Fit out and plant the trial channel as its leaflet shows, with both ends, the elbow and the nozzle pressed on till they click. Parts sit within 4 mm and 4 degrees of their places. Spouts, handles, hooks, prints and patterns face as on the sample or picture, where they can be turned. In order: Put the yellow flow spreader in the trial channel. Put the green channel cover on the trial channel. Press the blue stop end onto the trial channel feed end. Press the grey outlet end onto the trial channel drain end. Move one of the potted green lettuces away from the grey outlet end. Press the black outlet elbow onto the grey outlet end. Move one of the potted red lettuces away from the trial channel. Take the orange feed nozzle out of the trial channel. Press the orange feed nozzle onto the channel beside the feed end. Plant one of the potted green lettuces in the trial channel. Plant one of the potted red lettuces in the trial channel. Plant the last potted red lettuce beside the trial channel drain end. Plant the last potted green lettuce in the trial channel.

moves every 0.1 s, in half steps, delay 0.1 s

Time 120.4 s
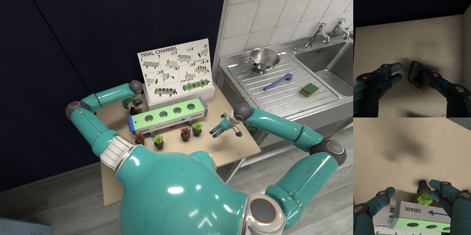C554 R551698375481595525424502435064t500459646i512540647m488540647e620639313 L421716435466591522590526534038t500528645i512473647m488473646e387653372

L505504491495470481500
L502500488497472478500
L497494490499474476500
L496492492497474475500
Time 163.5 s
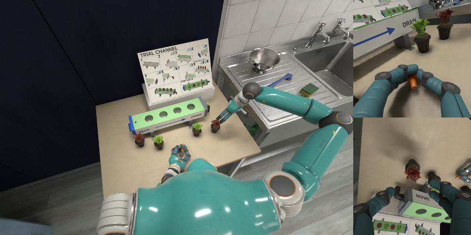C554 R559688391475595520435499424064t500459645i512540647m488540647e633630335 L503727362529533590587530461002t500514645i512503643m488485647e438723254

L500512500
L500510500
L500510500
L500512500
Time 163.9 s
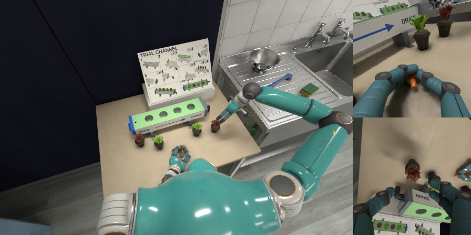C554 R559688391475595520435499424064t500459645i512540647m488540647e634630336 L503729362529533590587530460002t500514645i512503643m488485647e437722254

L500512500
L500508500
L500500500
hold
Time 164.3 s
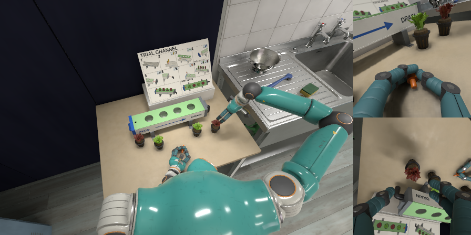C554 R559688391475595520435499424064t500459645i512540647m488540647e633630336 L503730362529533590587530461002t500514645i512503643m488485647e438722253

hold
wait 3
Lt500493498i500501500m500513495
Lt500497499m500505498
Lt500501500i500499500m500499500
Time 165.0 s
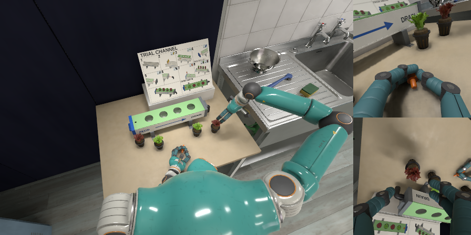C554 R559688391475595520435499424064t500459645i512540647m488540647e634630336 L503730362529533590587530460002t500514645i512503643m488485647e438722253

Lt500502500i500498500m500498500
Lt500503500i500496500m500497500
Lt500504500i500495501m500496500
Lt500511500i500479503m500490500
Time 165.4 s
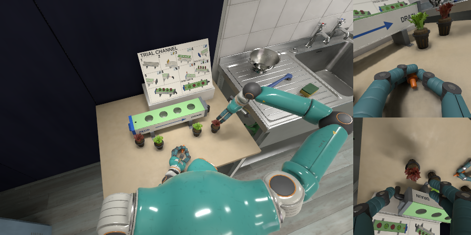C554 R559688391475595520435499424064t500459645i512540647m488540647e634630336 L503731362529534590587530460007t500516646i512501643m488483647e438722253

Lt500509500i500478503m500493500
Li500481503
Lt500503500i500490501
Li500495501
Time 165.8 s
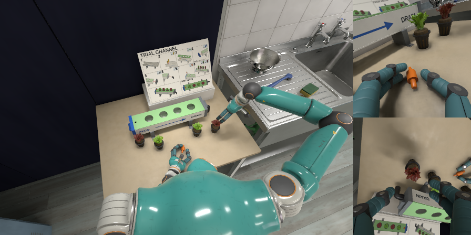C554 R559688391475595520435499424064t500459645i512540647m488540647e634630336 L503730362529533590587530461030t500525645i512481646m488475647e438722253

Lt500502500
Lt500503500
Li500499500
hold
Lt500502501
Lt500502501
Rt500503500i500497500m500497500
R490502497500490500500t500512500i500488500m500488500 L498500499
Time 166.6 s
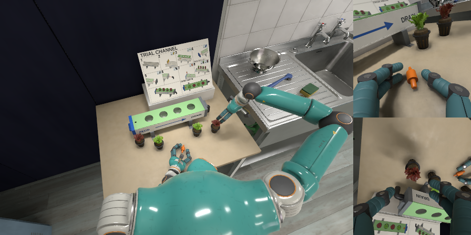C554 R559688391475595520435499424064t500459645i512540647m488540647e634630336 L503730362529533590587529461034t500526645i512475647m488475647e438722253

R481504492498480499500t500512500m500488500 L498500496
R472504490500472497500t500512500i500488500m500488500 L494496482t500502501
R466504488500466497500t500509498i500492498m500493498 L487490464
R464506487500464497500t500502500i500497500m500497500 L480480451504506501500t500501500
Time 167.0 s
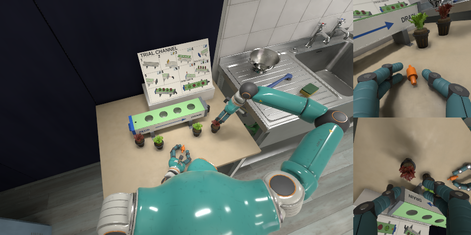C554 R554689390474595515448499415038t500472646i512527647m488527647e632631338 L502730359529534589587529460035t500528646i512475647m488475647e437722252

R464508487500462497500t500509497i500493498m500493498 L471472446507512501500t500499500
R464508487501462496500t500522492i500483495m500483495 L467474461510520503500
R466508485501464496500t500503500i500497500m500497500 L467480477516528505500t500498500
R467512487500464497500t500492503i500505502m500505502 L468482489519532505500
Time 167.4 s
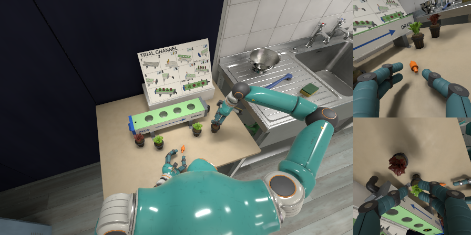C554 R547690387474596507474500404011t500488641i512515644m488516644e627634343 L496724350539529587581534453035t500527646i512475647m488475647e425716244

R468514485500464497500i500509503 L467484494520532503500
R470514486501464496500t500493502 L467484497520530503500
R470514486502464497500 L464484497522530505500
R471518485502464497500 L463482498522530505500
